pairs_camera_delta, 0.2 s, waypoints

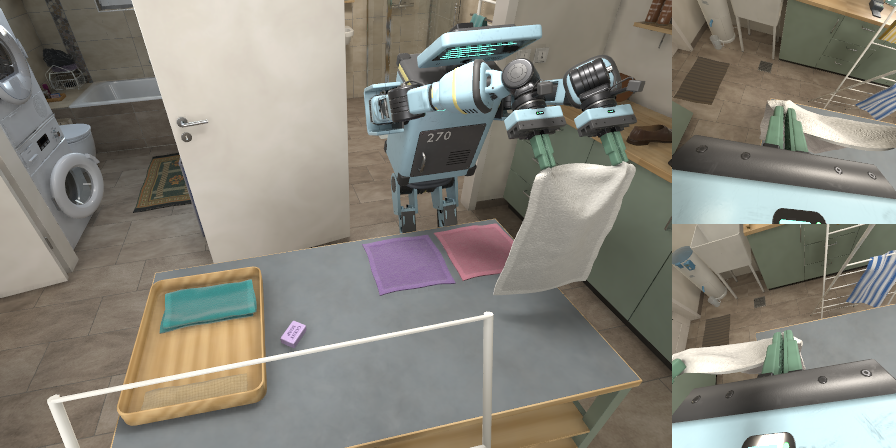R 457 -132 840, 17 96 -22, -98 14 -14, 3. L 639 -147 877, 18 96 -21, -98 16 -12, 5. Base. Camera 910, -4 -80 -60

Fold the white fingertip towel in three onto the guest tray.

R: position x=-1 y=+0 z=+0 rotation rx=+0.0 ry=+0.1 rz=-0.1 grip=-3 | L: position x=-1 y=+0 z=+0 rotation rx=+0.0 ry=+0.0 rz=-0.1 grip=+2 | base forward=+0 left=-5 turn_left=+0.0
